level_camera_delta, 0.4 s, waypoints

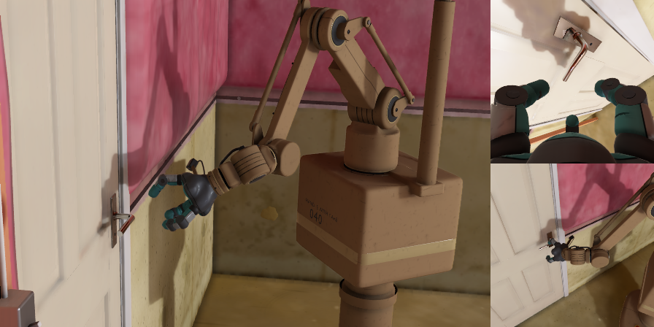R -162 610 1634, -87 49 -8, 50 87 -6, 72, tips 0 -47 119, 40 23 120, -40 23 120. Camera 1537, 1 29 96, 100 -3 0

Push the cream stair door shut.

done
